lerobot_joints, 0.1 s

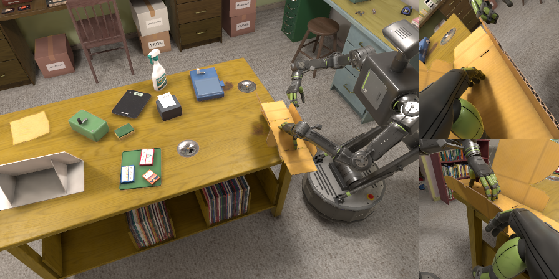R joints -12 48 10 115 101 -67 -18, 339 -233 786, -20 59 -78, 81 54 21, 62, tips 15 8 125, 23 86 125, 6 85 125, -10 40 66, -21 39 60. L joints 58 22 -61 82 84 -71 -42, 480 -2 768, -1 -2 -100, 1 100 -2, 96, tips 15 25 116, 21 -117 117, 4 -119 118, -13 -119 114, -28 -115 94. Torso joints 313. Base. Camera 1103 1046 2125, -11 -64 -76, -98 20 -3
{"right_j1.pos": -12.2, "right_j2.pos": 48.4, "right_j3.pos": 10.1, "right_j4.pos": 114.6, "right_j5.pos": 101.1, "right_j6.pos": -67.4, "right_j7.pos": -17.9, "right_grip.pos": 65, "right_thumb_x.pos": 15.1, "right_thumb_y.pos": 8.4, "right_thumb_z.pos": 124.7, "right_index_x.pos": 23.4, "right_index_y.pos": 85.5, "right_index_z.pos": 125.4, "right_middle_x.pos": 6.1, "right_middle_y.pos": 85.5, "right_middle_z.pos": 125.4, "right_ring_x.pos": -9.8, "right_ring_y.pos": 40.0, "right_ring_z.pos": 66.3, "right_little_x.pos": -21.3, "right_little_y.pos": 38.8, "right_little_z.pos": 59.9, "left_j1.pos": 58.2, "left_j2.pos": 21.8, "left_j3.pos": -61.3, "left_j4.pos": 82.4, "left_j5.pos": 84.1, "left_j6.pos": -70.9, "left_j7.pos": -42.1, "left_grip.pos": 100, "left_thumb_x.pos": 15.1, "left_thumb_y.pos": 25.2, "left_thumb_z.pos": 115.9, "left_index_x.pos": 21.2, "left_index_y.pos": -117.4, "left_index_z.pos": 116.9, "left_middle_x.pos": 3.8, "left_middle_y.pos": -119.1, "left_middle_z.pos": 117.8, "left_ring_x.pos": -12.5, "left_ring_y.pos": -119.0, "left_ring_z.pos": 114.3, "left_little_x.pos": -28.2, "left_little_y.pos": -115.1, "left_little_z.pos": 94.2, "t1.pos": 312.7, "forward.pos": 0.0, "left.pos": 0.0, "turn_left.pos": 0.0}

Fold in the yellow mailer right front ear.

{"right_j1.pos": -10.6, "right_j2.pos": 48.4, "right_j3.pos": 7.5, "right_j4.pos": 113.8, "right_j5.pos": 101.3, "right_j6.pos": -66.6, "right_j7.pos": -8.9, "right_grip.pos": 65, "right_thumb_x.pos": 15.2, "right_thumb_y.pos": 8.2, "right_thumb_z.pos": 124.7, "right_index_x.pos": 23.9, "right_index_y.pos": 85.5, "right_index_z.pos": 125.5, "right_middle_x.pos": 6.1, "right_middle_y.pos": 85.4, "right_middle_z.pos": 125.2, "right_ring_x.pos": -9.8, "right_ring_y.pos": 40.0, "right_ring_z.pos": 66.4, "right_little_x.pos": -21.5, "right_little_y.pos": 38.8, "right_little_z.pos": 60.1, "left_j1.pos": 58.0, "left_j2.pos": 21.5, "left_j3.pos": -62.1, "left_j4.pos": 81.6, "left_j5.pos": 83.6, "left_j6.pos": -71.3, "left_j7.pos": -42.1, "left_grip.pos": 100, "left_thumb_x.pos": 15.1, "left_thumb_y.pos": 20.3, "left_thumb_z.pos": 117.9, "left_index_x.pos": 21.4, "left_index_y.pos": -117.4, "left_index_z.pos": 116.9, "left_middle_x.pos": 3.8, "left_middle_y.pos": -109.1, "left_middle_z.pos": 120.8, "left_ring_x.pos": -12.5, "left_ring_y.pos": -119.6, "left_ring_z.pos": 113.9, "left_little_x.pos": -28.2, "left_little_y.pos": -115.5, "left_little_z.pos": 93.9, "t1.pos": 312.4, "forward.pos": 0.1, "left.pos": 0.1, "turn_left.pos": 0.0}
